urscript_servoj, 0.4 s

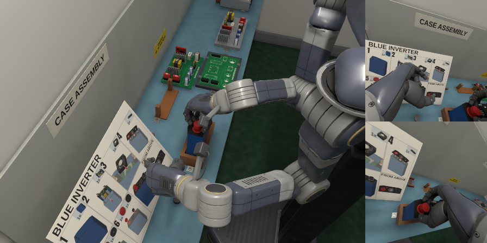R joints -83 23 29 95 -49 -103 66, 360 54 201, 0 0 -100, 88 -47 0, 33, tips 15 23 124, 24 71 125, 7 71 125, -10 39 64, -21 39 59. L joints 43 -4 -1 115 55 -87 0, 405 235 251, 20 -74 -64, -96 -26 0, 32, tips 15 -14 124, 15 -79 126, 6 -44 74, -10 -40 66, -22 -39 60. Torso joints 687. Base. Camera 253 622 950, 16 -59 -79, -96 -29 2
servoj([-1.4453, 0.3947, 0.5024, 1.6668, -0.8531, -1.8042, 1.1558]) # right
rq_move(167) # right
set_thumb([0.015, 0.023, 0.124]) # right
set_index([0.024, 0.071, 0.125]) # right
set_middle([0.007, 0.071, 0.125]) # right
set_ring([-0.010, 0.039, 0.064]) # right
set_little([-0.021, 0.039, 0.059]) # right
servoj([0.7546, -0.0775, -0.0175, 2.0087, 0.9546, -1.5105, -0.0025]) # left
rq_move(170) # left
set_thumb([0.015, -0.014, 0.124]) # left
set_index([0.015, -0.079, 0.126]) # left
set_middle([0.006, -0.044, 0.074]) # left
set_ring([-0.010, -0.040, 0.066]) # left
set_little([-0.022, -0.039, 0.060]) # left
set_torso([0.687])
set_base([0.000, 0.000, 0.0000])

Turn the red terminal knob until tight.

servoj([-1.3114, 0.1473, 0.4897, 1.9370, -0.3318, -1.4653, 0.3684]) # right
set_ring([-0.010, 0.040, 0.066]) # right
set_little([-0.022, 0.039, 0.058]) # right
servoj([0.7548, -0.0769, -0.0173, 2.0069, 0.9546, -1.5101, -0.0030]) # left
rq_move(169) # left
set_middle([0.006, -0.043, 0.073]) # left
set_little([-0.021, -0.039, 0.059]) # left
